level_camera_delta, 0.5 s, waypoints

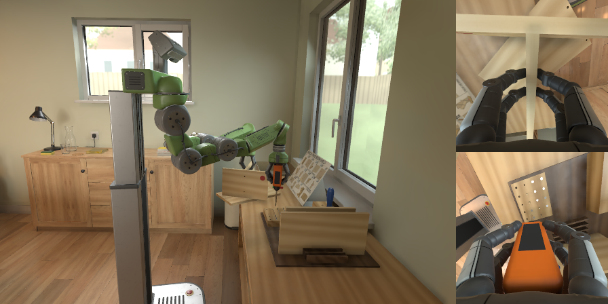R 249 400 1242, 0 100 -1, 97 0 -26, 32, tips 19 -23 145, 18 24 146, -18 26 146, -18 -25 145. L 133 453 1642, 0 100 0, -96 0 27, 8, tips 19 11 146, 18 -13 146, -18 -13 146, -18 11 146. Base. Camera 1362, 0 20 98, 100 -1 0

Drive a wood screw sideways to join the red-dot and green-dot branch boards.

R499532499500500500485t499535483i503450468m502448466r502550466 L499516498500501500492t500466476i500548461m500548461r500453461 B500500500
